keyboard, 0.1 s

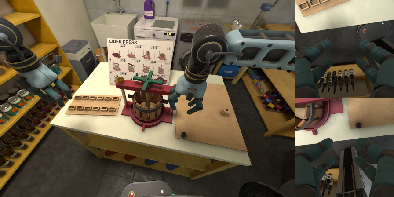R 127 335 249, -1 100 1, 95 1 -32, 37, tips 19 -27 131, 19 26 131, -19 26 131, -19 -27 131. L -324 316 269, 0 100 0, 94 -1 -34, 43, tips 19 30 131, 19 -30 131, -19 -29 131, -19 29 131. Base. Head -4 50. Camera 1421, 0 77 64, 100 0 0

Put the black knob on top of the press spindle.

R> d11 f23 s7 L> x1
